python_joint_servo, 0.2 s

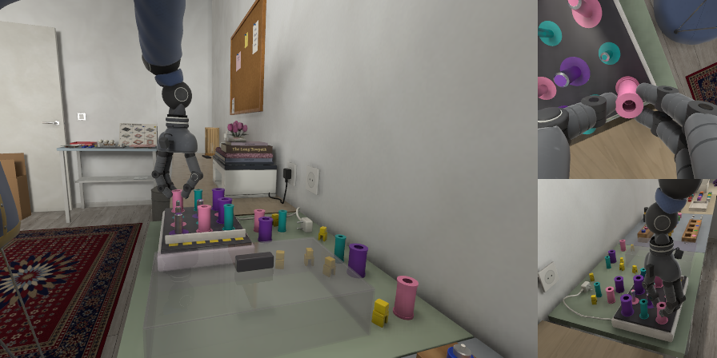R joints 123 14 -107 120 -65 24 47, 569 81 109, -1 2 -100, -86 51 2, 18, tips 0 -22 176, 15 19 178, -15 19 178. Torso joints 503. Base. Camera 556 -750 301, 32 93 -18, 95 -32 4
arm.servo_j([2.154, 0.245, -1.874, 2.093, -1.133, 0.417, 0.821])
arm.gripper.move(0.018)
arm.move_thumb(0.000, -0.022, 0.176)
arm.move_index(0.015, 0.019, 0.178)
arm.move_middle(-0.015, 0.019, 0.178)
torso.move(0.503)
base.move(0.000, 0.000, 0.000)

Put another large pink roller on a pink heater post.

arm.servo_j([2.155, 0.246, -1.873, 2.092, -1.133, 0.418, 0.820])
arm.gripper.move(0.022)
arm.move_thumb(0.000, -0.024, 0.176)
arm.move_index(0.015, 0.022, 0.178)
arm.move_middle(-0.015, 0.021, 0.178)
